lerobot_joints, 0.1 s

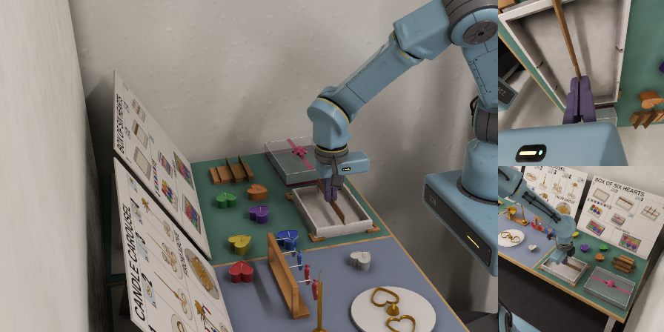R joints -45 40 -57 125 38 50 30, 463 17 44, 0 -1 -100, 100 0 0, 1. Torso joints 467. Camera 878 1160 745, -18 -87 -46, -97 23 -4
{"j1.pos": -45.4, "j2.pos": 40.2, "j3.pos": -57.1, "j4.pos": 125.1, "j5.pos": 38.3, "j6.pos": 49.7, "j7.pos": 30.4, "grip.pos": 1, "t1.pos": 467.2}

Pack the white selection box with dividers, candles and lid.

{"j1.pos": -44.6, "j2.pos": 41.3, "j3.pos": -55.9, "j4.pos": 125.5, "j5.pos": 40.6, "j6.pos": 48.6, "j7.pos": 29.1, "grip.pos": 0, "t1.pos": 467.4}
